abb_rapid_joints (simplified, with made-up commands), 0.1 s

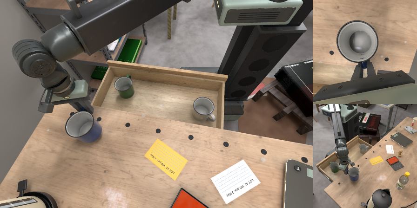R joints -45 330 0 -90 124, 651 600 219, 0 -1 -100, 98 18 0, 13. Torso joints 696. Camera 352 841 710, 8 -48 -87, -100 -6 -7
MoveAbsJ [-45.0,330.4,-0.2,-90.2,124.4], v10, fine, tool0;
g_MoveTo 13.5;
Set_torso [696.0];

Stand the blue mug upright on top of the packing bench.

MoveAbsJ [-45.1,329.9,-0.2,-90.2,124.4], v20, fine, tool0;
g_MoveTo 0.3;
Set_torso [690.0];
